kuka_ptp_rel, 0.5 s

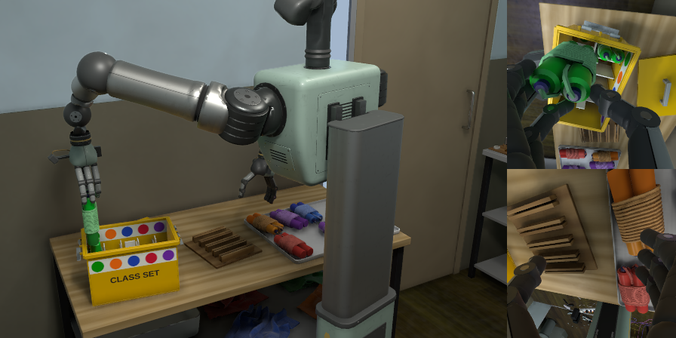R joints 88 42 -125 84 -40 15 -118, 558 -235 155, 1 32 -95, -29 -91 -31, 102, tips 0 -61 145, 23 59 147, 0 59 147, -23 59 147. L joints 115 43 -134 78 -70 24 -72, 588 411 346, -5 1 -100, 97 -23 -5, 57, tips 0 6 143, 23 -65 147, 0 -69 146, -23 -27 147. Torso joints 929. Base. Camera -861 1020 963, 71 -62 -35, -66 -75 -1

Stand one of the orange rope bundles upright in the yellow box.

R: PTP_REL {A1 -2.07, A2 -6.38, A3 -2.64, A4 -6.32, A5 -5.92, A6 -6.25, A7 -14.00}
R: GRIP(102.4)
L: PTP_REL {A1 0.05, A2 0.04, A3 -0.01, A4 0.05, A5 -0.01, A6 -0.01, A7 0.00}
L: GRIP(41.9)
